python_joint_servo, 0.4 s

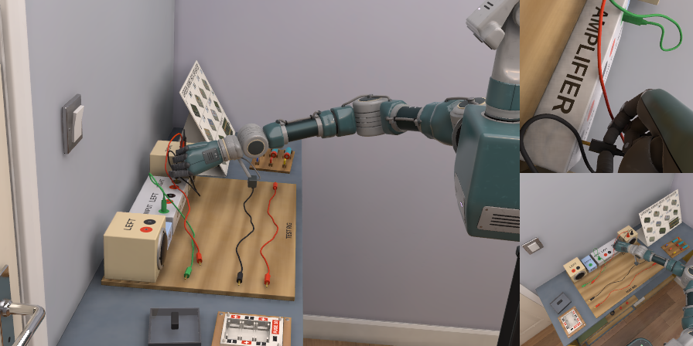R joints 69 52 -82 72 71 -6 -62, 770 -296 88, 85 -31 -43, 37 93 5, 1, tips 17 34 106, 19 56 108, 7 45 62, -10 43 56, -22 42 50. Torso joints 652. Base. Camera 379 1306 776, 10 -92 -38, -99 -13 6
arm.servo_j([1.202, 0.911, -1.430, 1.261, 1.231, -0.106, -1.075])
arm.gripper.move(0.001)
arm.move_thumb(0.017, 0.034, 0.106)
arm.move_index(0.019, 0.056, 0.108)
arm.move_middle(0.007, 0.045, 0.062)
arm.move_ring(-0.010, 0.043, 0.056)
arm.move_little(-0.022, 0.042, 0.050)
torso.move(0.652)
base.move(0.000, 0.000, 0.000)

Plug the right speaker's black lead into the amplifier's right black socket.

arm.servo_j([1.191, 0.907, -1.432, 1.254, 1.230, -0.094, -1.078])
arm.gripper.move(0.000)
arm.move_thumb(0.020, 0.054, 0.095)
arm.move_index(0.023, 0.038, 0.096)
arm.move_middle(0.007, 0.044, 0.063)
arm.move_ring(-0.011, 0.042, 0.056)
arm.move_little(-0.022, 0.042, 0.051)
